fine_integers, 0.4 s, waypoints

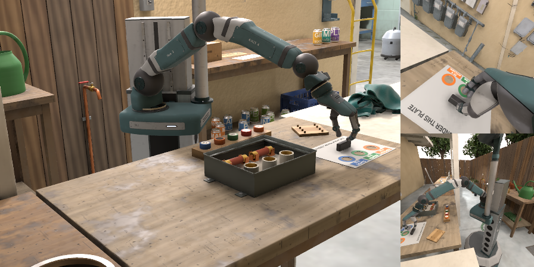R 316 689 49, -16 10 -98, 59 80 -1, 25, tips 16 27 124, 21 67 125, 4 67 125. Base. Camera 1771 571 511, -93 -21 -30, -21 98 -3
31566,68885,4890,-9262,-28101,-712,2470,1554,2712,12420,2084,6662,12519,421,6703,12529,0,0,0

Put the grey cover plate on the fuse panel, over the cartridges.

31740,68924,2271,-9357,-28021,-889,2476,1550,2718,12420,2067,6691,12527,423,6708,12526,3,0,-5
